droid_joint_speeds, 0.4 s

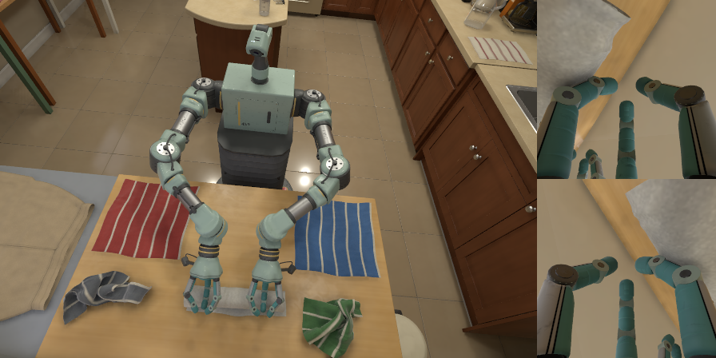R joints 95 13 -104 63 -151 59 119, 810 -82 937, 84 0 -54, -27 87 -42, 23, tips 0 -20 146, 17 10 146, -17 10 147. L joints 97 15 -107 67 -152 58 122, 802 95 937, 85 0 -53, 27 86 43, 24, tips 0 21 147, 17 -10 147, -17 -10 147. Torso joints 258. Base. Camera 977 58 1848, -58 1 -82, -8 99 7

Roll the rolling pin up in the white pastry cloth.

[-0.07, -0.16, 0.07, -0.43, 0.19, -0.19, -0.23, 0.81, 0.000, 0.000, 0.000, 0.000, 0.000, 0.000, 0.000, 0.000, 0.000, -0.07, -0.13, 0.07, -0.39, 0.18, -0.18, -0.21, 0.81, 0.000, 0.000, 0.000, 0.000, 0.000, 0.000, 0.000, 0.000, 0.000, 0.000, 0.000, 0.000, 0.000]
